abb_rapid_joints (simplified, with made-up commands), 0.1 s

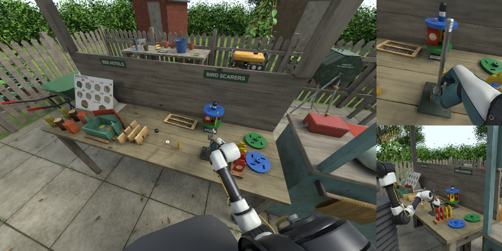R joints 0 13 110 1 -64 60, 487 -297 65, 35 36 -87, 71 -70 0, 11, tips 16 27 125, 15 62 127, 6 44 64, -10 42 58, -21 41 53. Torso joints 381. Base. Camera 79 -29 689, 70 -22 -68, -30 -95 0
MoveAbsJ [-0.2,13.0,109.8,1.0,-63.6,60.3], v10, fine, tool0;
g_MoveTo 10.9;
Set_thumb [15.8,27.4,124.7];
Set_index [15.1,62.3,126.5];
Set_middle [6.5,44.1,64.4];
Set_ring [-10.0,42.3,57.8];
Set_little [-21.4,40.9,52.6];
Set_torso [380.9];
Set_base [0.0,0.0,0.0];

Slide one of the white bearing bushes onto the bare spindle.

MoveAbsJ [-0.6,14.8,112.1,2.3,-65.5,61.2], v100, fine, tool0;
g_MoveTo 17.0;
Set_thumb [15.8,22.4,124.7];
Set_index [14.2,67.3,126.5];
Set_middle [6.5,44.2,63.2];
Set_ring [-10.0,42.3,56.4];
Set_little [-21.1,40.9,52.7];
